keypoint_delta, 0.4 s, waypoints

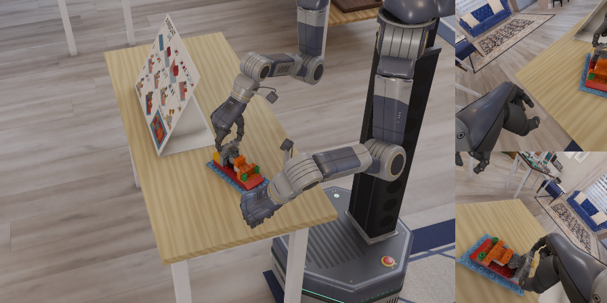R -17 1014 1204, 0 100 0, -77 0 -64, 39, tips 15 10 124, 15 83 125, 6 46 62, -10 42 56, -22 42 51. L 59 999 905, 13 96 26, 99 -14 -1, 11, tips 15 -28 124, 15 -65 125, 7 -43 74, -10 -40 66, -22 -39 60. Base. Camera 1111, -1 66 75, 100 2 0

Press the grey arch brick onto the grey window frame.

R501507500484500488508499507t501518498i502481498m500500500r500500500l501499501 L500500500495501500504499500t500500500i500500500m500500500r500500500l500500500 B500500500
